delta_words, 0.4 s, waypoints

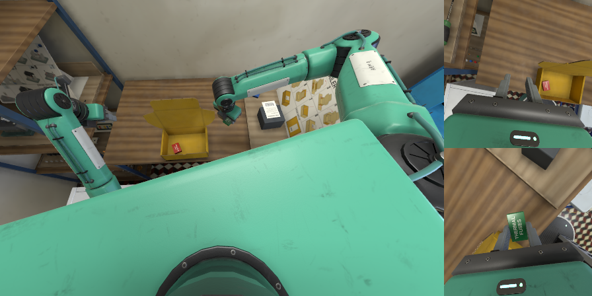R 35 580 401, 13 98 17, 77 1 -63, 35. L -447 486 335, -4 91 42, 100 0 9, 34. Base. Head -18 66. Camera 771, 0 92 40, 100 0 0

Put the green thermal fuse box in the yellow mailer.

R left 80 down 8 near 60 ccw 12 close 2 L right 0 B500500500
